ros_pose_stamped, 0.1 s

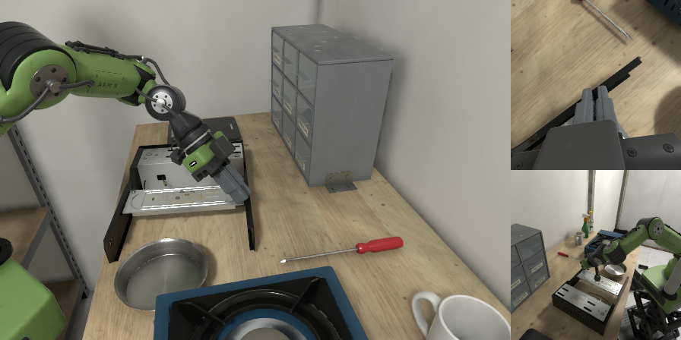R 232 508 940, 63 13 -77, 20 -98 0, 7. Camera 563 84 1335, -48 69 -54, 83 56 -2
pose: {position: {x: 0.2318, y: 0.5082, z: 0.9396}, orientation: {x: -0.935, y: -0.095, z: -0.340, w: 0.034}}
gripper: {position: 0.0073}

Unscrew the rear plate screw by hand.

pose: {position: {x: 0.2313, y: 0.5087, z: 0.9392}, orientation: {x: -0.929, y: -0.145, z: -0.337, w: 0.051}}
gripper: {position: 0.0002}
